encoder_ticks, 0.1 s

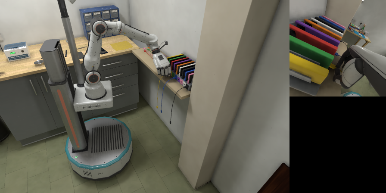R joints -12 11 107 -64 70 96, 631 -19 916, 18 3 -98, 22 -98 1, 0, tips 25 54 155, 26 76 157, 9 61 105, -14 58 94, -30 55 85. Torso joints 394. Base. Camera 232 -1282 1728, 14 78 -61, 98 -18 -1
1916,2168,3269,1323,2847,3135,0,25,54,155,26,76,157,9,61,105,-14,58,94,-30,55,85,394,0,0,2048

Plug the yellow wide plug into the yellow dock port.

1916,2168,3269,1323,2847,3135,1,25,58,155,27,71,156,9,61,105,-14,58,94,-30,55,85,394,0,0,2048
